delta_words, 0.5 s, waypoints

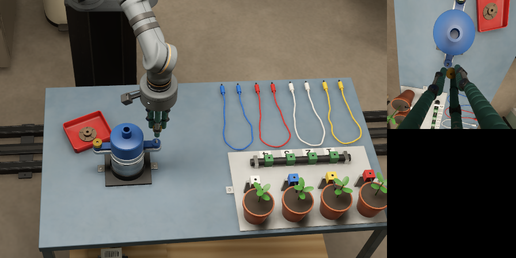R -1 1445 1040, 0 100 0, -87 0 50, 24. Camera 1634, 6 81 58, 100 -7 0

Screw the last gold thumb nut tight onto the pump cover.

R left 1 down 14 near 13 tipnear 1 ccw 20 close 7
